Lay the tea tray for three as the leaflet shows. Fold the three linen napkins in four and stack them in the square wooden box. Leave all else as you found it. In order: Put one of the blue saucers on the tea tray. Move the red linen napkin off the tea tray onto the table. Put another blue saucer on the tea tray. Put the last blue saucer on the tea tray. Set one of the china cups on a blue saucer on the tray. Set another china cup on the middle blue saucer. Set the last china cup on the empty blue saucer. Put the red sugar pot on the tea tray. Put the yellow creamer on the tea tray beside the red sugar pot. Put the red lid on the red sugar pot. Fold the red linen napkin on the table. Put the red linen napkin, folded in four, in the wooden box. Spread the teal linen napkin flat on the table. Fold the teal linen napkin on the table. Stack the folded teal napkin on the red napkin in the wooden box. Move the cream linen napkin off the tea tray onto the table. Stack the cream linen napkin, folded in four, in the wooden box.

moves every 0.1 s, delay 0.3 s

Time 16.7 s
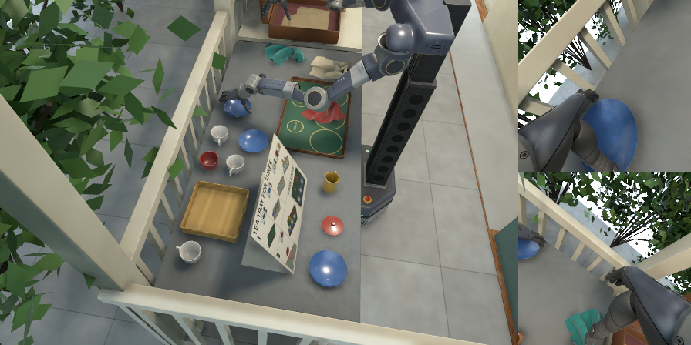C555 R515740646500600500402500517096t515488623i521606624m504606625r487607622l472604602e591738677 L468812571501600499577499436096t515534609i521373610m504372611r488372608l471380589e552746513

Lt500493506i500509507m500509507r500509507l501506505
Lt500488508i500512509m500512509r500512509
Lt500493506i500500499m500500499r500505503l501501501
Lt500498501i500497497m500496496
Li499498497m500495495
Lt500496502i500503502m500502501r500502502l499500500
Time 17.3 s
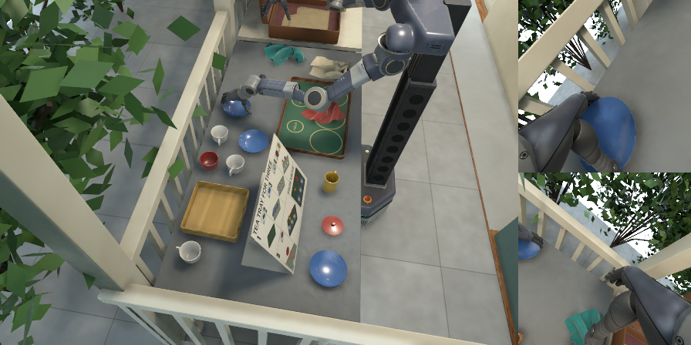C555 R515740646500600500402500517096t515488623i521606624m504606625r487607622l472604602e591738677 L468812571501600499577499436096t515529614i521380615m504380617r488382615l472387596e552746513

L501499500500500500500t500496502i500503502l500501501
Ll500501501
Lt500495502i500502501m500502501l500501501
Lt500494503i500503502r500502501
Lt500493503m500502501
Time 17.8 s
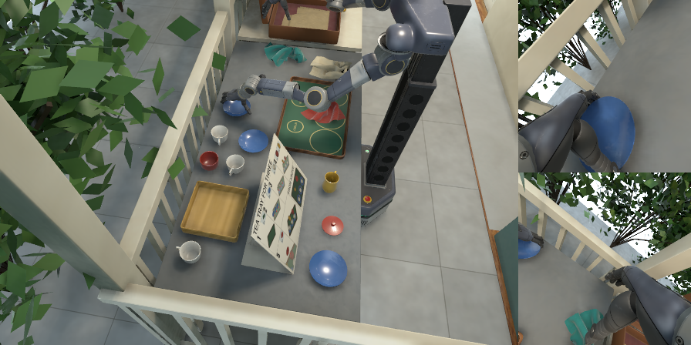C555 R515740646500600500402500517096t515488623i521606624m504606625r487607622l472604602e591738677 L468812571501600499577498436096t516526615i521379614m504378615r487382615l472386595e552746513

Lt500492504i500504503m500503502
L502498499t499491504i500505503l500501501
L502495499t499490505i499506503m500504502r500502501
L501493499t499488505i499507503m500505502r501503501
L501491500t499488505l500501501
L501491499t499488505i500506503m500504502r501503501
L501493499r500502501l500501501
L501495499t501493502i500505502m500503501r499500500
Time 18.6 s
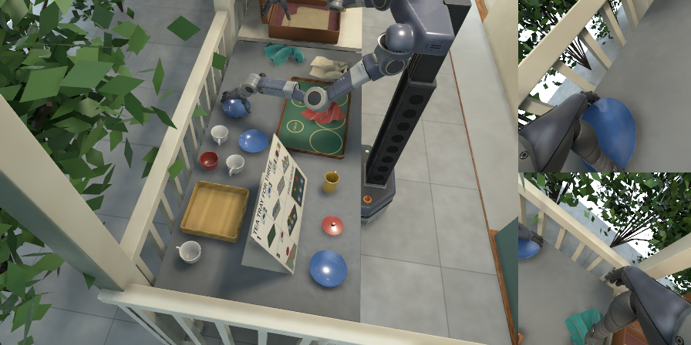C555 R515740646500600500402500517096t515488623i521606624m504606625r487607622l472604602e591738677 L468809571501600499577498436096t515518619i521384617m504382617r488384616l472387596e552746512

L501496500t501494501i500504502m500503501
Lt501495501m500503502l500499499
L501498500t500497501i500502502
Lt500513496i500494498m500497500r500500501
Lt500515496i500495499m500498501
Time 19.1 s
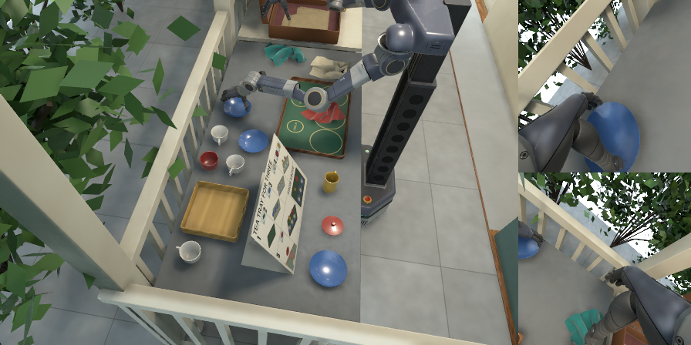C555 R515740646500600500402500517096t515488623i521606624m504606625r487607622l472604602e591738677 L468807571501600499577498436096t515506622i521390620m504386619r487385616l472388597e551746511

hold
Lt500505498
hold
Ri499500500m500493500r500499500
Ri497500500m500467494r500480501l501492504
Ri495500500m501445473r501448487l503463506
Ri495500500m502449457r502437457l507439486
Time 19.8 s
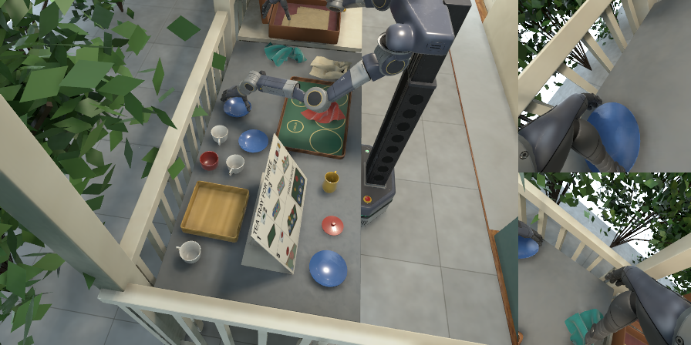C555 R515740646500600500402500517096t515488623i521606624m504606625r487607622l472604602e591738677 L468807571501600499577498436096t515521618i521385619m504384621r487385617l472389597e551745511

Rm502472461r502458447l506447460
Rr502486461l505473456
Rm500497492r501499487l501496474
Rm500500494r500500498l500500491
Rr500500498
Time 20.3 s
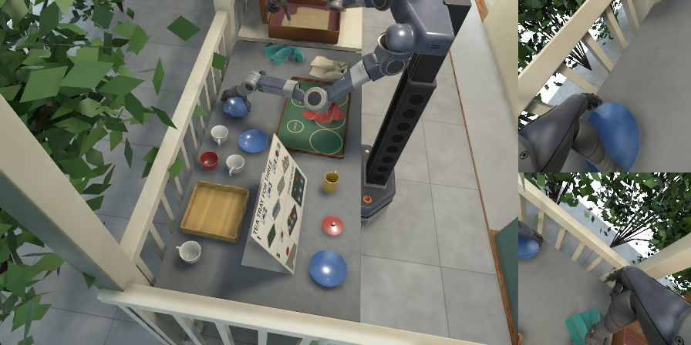C555 R515740646500600500402500517072t515488623i515605624m506544580r490540571l479538572e591738677 L468807571501600499577498436096t515521618i521385619m504384621r487385617l472389597e551745511

Rr500501497l500500498
R501500499r500500498l500500498 L501498499
R499504496r500500499 L501493499
R496510492t500501500r500500499l500500498 L501487497
R492518486499500500500 L501482495501499500500
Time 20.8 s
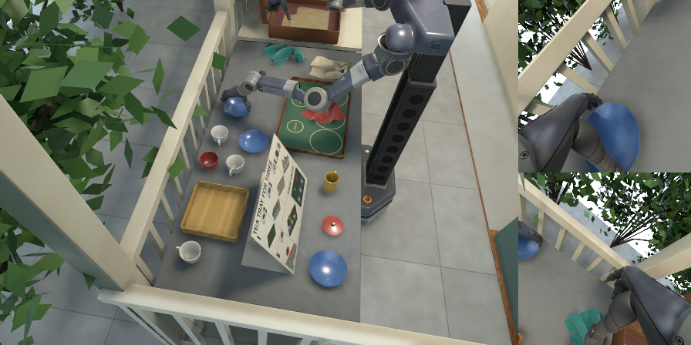C555 R515740646500600500402500517072t515488623i515605624m506544574r490540567l479539562e591738677 L468807571501600499577498436096t515521618i521385619m504384621r487385617l472389597e551745511

R487524481498500501500t500502501i500498501 L500481493502497499500
R484526477497501501500 L499485490503494499500
R482526473496501501500t500503501i500497501 L499491488505493498500
R480526472495501502500t500502501 L500496487506492498500
R480526472494501502500t500503501i500497501e493508485 L500498487506491498500
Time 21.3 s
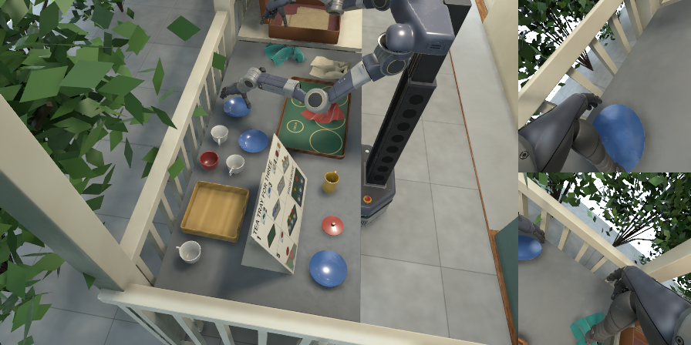C555 R510749640500600498402500517070t515489623i515605624m506544574r490540566l478539560e589743672 L467799569502600501579499439096t515521618i521385619m504384621r487385617l472389597e551745507

R481525472494501502500 L499498487505491498500
R481525472494501502500t500504500i500496500 L499498487505491498500
R480525472494501502500t500507502i500492502r500500499l500501499 L499499487506491498500
R480525473494501501500t500501500i500499500r500501500l500501500 L499499487506491498500
R480525473494501502500t500503501i500496501r500501500 L499498486505491498500
